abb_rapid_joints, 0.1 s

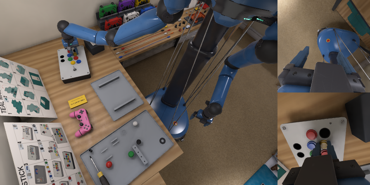R joints 79 41 52 0 -93 50, 189 -793 851, 0 0 -100, -77 64 0, 23. L joints 0 -40 120 0 -79 0, 180 216 722, 0 0 -100, 0 -100 0, 94. Torso joints 676. Base. Camera 709 -83 1734, -45 -15 -88, -45 89 8
T_ROB_R: MoveAbsJ [79.2,41.4,52.0,-0.2,-93.2,50.3], vmax, fine, tool0;
T_ROB_R: g_MoveTo 23.4;
T_ROB_L: MoveAbsJ [0.3,-40.2,119.7,0.0,-79.5,-0.3], vmax, fine, tool0;
T_ROB_L: g_MoveTo 94.0;
Set_torso [676.2];
Set_base [0.0,0.0,0.0];

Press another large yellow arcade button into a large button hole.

T_ROB_R: MoveAbsJ [79.2,42.1,48.6,-0.2,-90.6,50.3], vmax, fine, tool0;
T_ROB_R: g_MoveTo 14.5;
T_ROB_L: MoveAbsJ [-0.8,-40.2,119.8,-0.1,-79.6,0.8], vmax, fine, tool0;
Set_base [-0.1,-0.1,0.0];
